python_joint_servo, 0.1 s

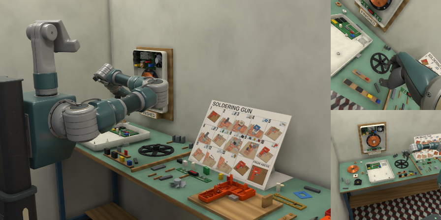R joints 97 3 -83 89 -121 97 -94, 545 158 211, 0 0 -100, 100 -8 0, 22, tips 15 21 124, 15 71 125, 6 44 75, -10 40 66, -21 39 59. Torso joints 619. Base. Camera -609 -1069 605, 74 63 -22, 64 -76 -1
arm.servo_j([1.691, 0.056, -1.447, 1.554, -2.105, 1.685, -1.632])
arm.gripper.move(0.022)
arm.move_thumb(0.015, 0.021, 0.124)
arm.move_index(0.015, 0.071, 0.125)
arm.move_middle(0.006, 0.044, 0.075)
arm.move_ring(-0.010, 0.040, 0.066)
arm.move_little(-0.021, 0.039, 0.059)
torso.move(0.619)
base.move(0.000, 0.000, 0.000)

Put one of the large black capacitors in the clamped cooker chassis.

arm.servo_j([1.660, 0.015, -1.482, 1.558, -2.133, 1.691, -1.555])
arm.gripper.move(0.009)
arm.move_thumb(0.016, 0.035, 0.120)
arm.move_index(0.017, 0.053, 0.120)
arm.move_middle(0.006, 0.044, 0.073)
arm.move_ring(-0.010, 0.040, 0.065)
arm.move_little(-0.021, 0.039, 0.058)
